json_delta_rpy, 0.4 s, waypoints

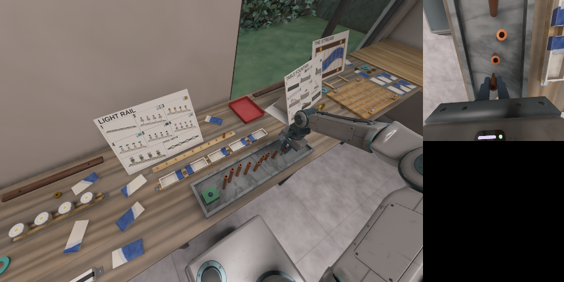R 481 385 72, -1 -1 -100, 0 100 -1, 15. Base. Head 60 54. Camera -40 214 718, 29 51 -81, 87 -50 0

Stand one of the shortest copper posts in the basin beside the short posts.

{"arm": {"position": {"x": 0.1, "y": 0.0, "z": -11.8}, "rotation": {"roll": 0.0, "pitch": -0.1, "yaw": 0.0}, "grip": 0.08}}
